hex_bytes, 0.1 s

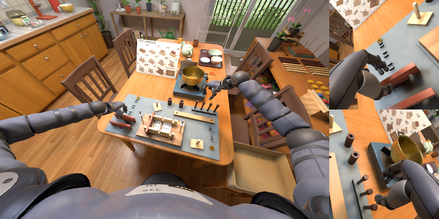R 278 518 493, 0 100 0, -50 0 87, 34, tips 15 22 125, 24 71 125, 6 71 126, -10 40 66, -21 39 59. L -279 613 413, 0 100 0, -26 0 -97, 30, tips 15 -24 124, 23 -70 126, 7 -69 125, -10 -40 66, -21 -39 59. Base. Camera 701, 0 81 59, 100 0 0

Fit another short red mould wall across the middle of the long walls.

800800800800800800A57800800800800800800800800800800800800800800800803801806800800800B0A800800800800800800800800800800800800800800800800800800
